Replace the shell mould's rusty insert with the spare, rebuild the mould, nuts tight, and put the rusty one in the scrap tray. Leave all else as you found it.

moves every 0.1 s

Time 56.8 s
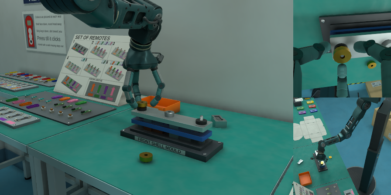C515 R500556439505599488534487407044t500470653i526515652m474515652e470486373

R500500499500497500500t500506500i494497500
R500500499500497500500t500506500i496497500m504498500
R499500499500496500500t500505500i497498500m499500500
R500500500500492500500t500509496i488493494m512493494
R500500499500475500500t500518490i476486485m525486485
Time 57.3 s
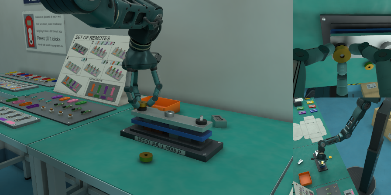C515 R499556439506599488542487410027t500478653i519511652m481511652e471486373

R500500499500456500500t500513493i482489489m519489490
R499499500500447500500t500515493i481489489m518490490
R499499499500446500500t500521489i475485483m524486484
R499499499500446500500t500526485i469482477m530482478
R499499499499446500500t500529483i466480473m533480474
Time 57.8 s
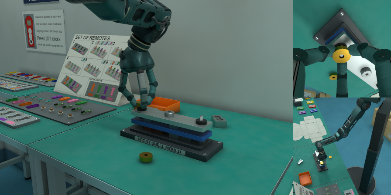C515 R500556439513599496594487468024t500478651i517510651m483510651e476481381

R499499499499446500500t500532480i463478468m537479469
R499499499500446500500t500533478i461477464m538478466
R499498498500446500500i461477465
R499498498499446500500
R499498498499446499500t500534478i460476463m539477465
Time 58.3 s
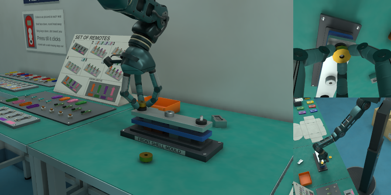C515 R500556439509599510571487569023t500479651i517510651m484510650e478473391

R499498498500446499500t500534477i460476462m539477463
R500498498500446499500
R500498498500445499500
R500498498500445499500
R500499498500445499500
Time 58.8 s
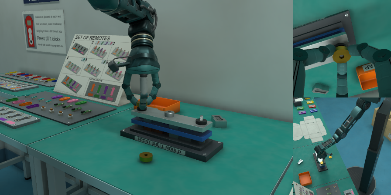C515 R500556439497599513480487597023t500479651i517510651m483510650e473474391

R501499498500446499500i460476462m540476463
R501498498501446499500i460476462m540476463
R501498498501445500500i461475462m540476463
R501499499501445500500i461476462m539476463
R501499499501445499500i461476462m539476463
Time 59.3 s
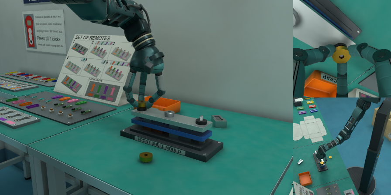C515 R499556439487599504408486536023t500479651i516510651m483510650e467482383

R501498499502445499500i461475462m539476463
R501498499501445500500i461475462m539476463
R501498500501445500500i461475462m540476463
R501498500502446500500t500535477i461475462m540476463
R501498500502450500500i461475462m540476463
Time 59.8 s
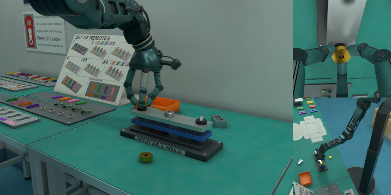C515 R499556439489599492415486450023t500479651i516509651m484509650e465488373

R501498500502468500500i461475461m539476462
R502498500502487500500i461475462m539476463
Rt500534477i461475462m539476463
Ri461475462m539476463
Rt500527484i469479474m532480474
